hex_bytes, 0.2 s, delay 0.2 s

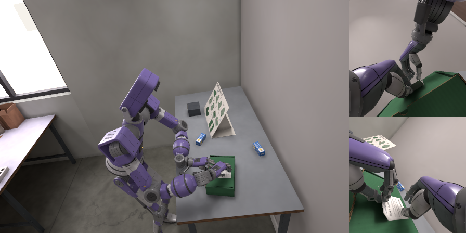R 113 1114 920, 45 86 25, 62 -50 61, 20, tips 15 29 125, 21 64 125, 4 64 125, -12 65 121. L 51 1127 954, 75 64 -19, -62 77 16, 0, tips 15 -41 124, 20 -52 125, 4 -52 124, -12 -49 121. Base. Camera 1226, -10 58 81, 98 17 0

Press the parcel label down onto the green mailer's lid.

81B7E585E800800800C998008008008008008008008008008008008008048027FE800800800FFA800800800800800800800800800800800800800800800
